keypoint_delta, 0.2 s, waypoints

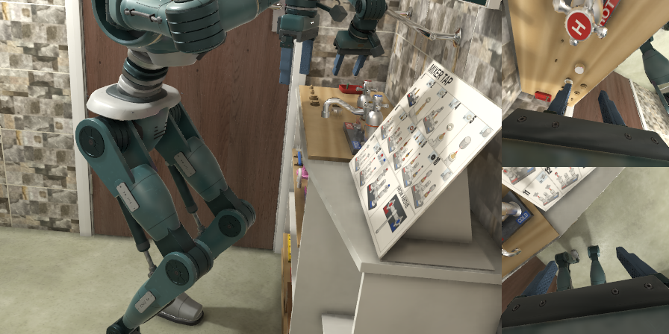R 110 235 1094, 0 100 0, -42 0 -91, 110. L 291 299 1472, -10 89 45, -97 1 -23, 51. Base. Camera 1204, 3 38 92, 100 -7 0

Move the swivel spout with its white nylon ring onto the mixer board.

R500501500 L507492499491507472484508493 B500500500
